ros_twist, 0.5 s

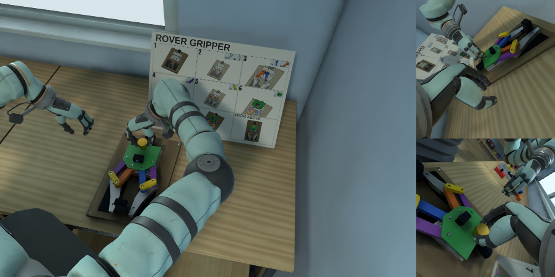R 472 66 79, -1 -3 -100, -52 86 -2, 23, tips 13 20 104, 18 55 105, 4 56 105. L 379 217 106, 0 0 -100, -65 76 0, 24, tips 12 -21 104, 18 -58 105, 3 -57 105. Base. Camera 132 -392 785, 52 35 -78, 60 -80 4

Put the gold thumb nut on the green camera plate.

right_twist: {linear: {x: 0.002, y: 0.001, z: -0.002}, angular: {x: -0.01, y: -0.01, z: -1.29}}
right_gripper: {position: 0.008}
right_thumb: {thumb_x: 0.000, thumb_y: 0.000, thumb_z: 0.000}
right_index: {index_x: 0.000, index_y: 0.000, index_z: 0.000}
right_middle: {middle_x: 0.000, middle_y: 0.000, middle_z: 0.000}
left_twist: {linear: {x: 0.000, y: -0.001, z: 0.000}, angular: {x: 0.00, y: 0.00, z: 0.00}}
left_gripper: {position: 0.024}
left_thumb: {thumb_x: 0.000, thumb_y: 0.000, thumb_z: 0.000}
left_index: {index_x: 0.000, index_y: 0.000, index_z: 0.000}
left_middle: {middle_x: 0.000, middle_y: 0.000, middle_z: 0.000}
cmd_vel: {linear: {x: 0.000, y: 0.000}, angular: {z: 0.000}}
